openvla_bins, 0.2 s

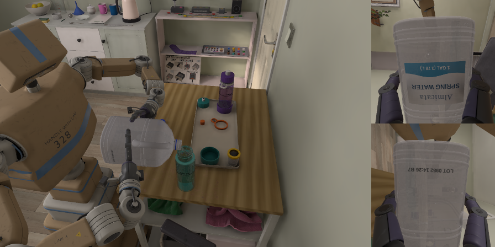R -186 81 813, -16 -66 73, 5 -75 -66, 126, tips 0 -77 144, 0 66 148. L -183 36 867, -25 63 -74, -5 75 66, 126, tips 0 77 145, 0 -69 147. Base. Camera 847, -3 -75 -66

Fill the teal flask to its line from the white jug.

128 128 128 128 128 128 227 128 128 128 128 128 128 128 128 128 128 128 128 230 128 128 128 128 128 128 128 128 128
